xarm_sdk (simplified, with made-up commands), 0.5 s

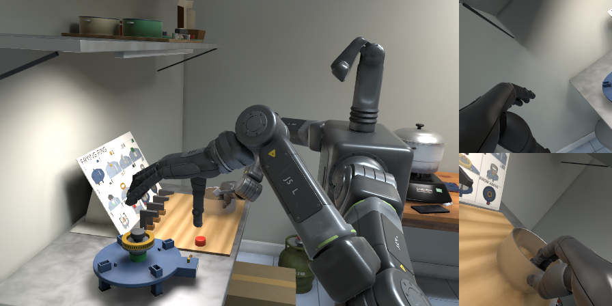R 380 -365 919, 21 -38 -90, 45 -78 43, 0, tips 15 40 124, 24 53 125, 6 53 125, -10 42 57, -22 41 52. L 371 363 1223, 30 0 -95, -95 0 -30, 96, tips 15 12 123, 21 -106 124, 4 -106 125, -13 -107 122, -28 -104 102. Base. Camera 182 963 1510, 13 -95 -28, -99 -16 5
right.set_servo_cartesian([379.7, -364.7, 918.8, 154.4, 0.1, 30.0])
right.set_gripper_position(0)
right.move_thumb(14.9, 40.4, 123.6)
right.move_index(23.6, 53.2, 124.7)
right.move_middle(5.9, 53.1, 125.2)
right.move_ring(-9.9, 41.6, 56.6)
right.move_little(-21.7, 41.1, 51.8)
left.set_servo_cartesian([371.4, 362.6, 1222.9, -162.6, 0.0, -90.1])
left.set_gripper_position(850)
left.move_thumb(15.0, 12.0, 123.1)
left.move_index(21.1, -105.7, 124.2)
left.move_middle(4.0, -106.2, 125.3)
left.move_ring(-12.6, -106.9, 121.5)
left.move_little(-28.1, -104.4, 102.2)
base.move(0.0, 0.0, 0.0)

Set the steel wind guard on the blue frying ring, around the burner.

right.set_servo_cartesian([383.1, -347.9, 994.1, 153.8, 0.0, 33.6])
right.move_thumb(21.4, 81.0, 98.8)
right.move_index(18.7, 33.2, 113.9)
right.move_middle(4.5, 31.1, 111.1)
right.move_ring(-9.9, 42.3, 55.9)
right.move_little(-21.2, 40.9, 51.9)
left.set_servo_cartesian([371.3, 362.4, 1223.0, -162.6, 0.0, -90.1])
base.move(-0.1, 0.0, 0.0)
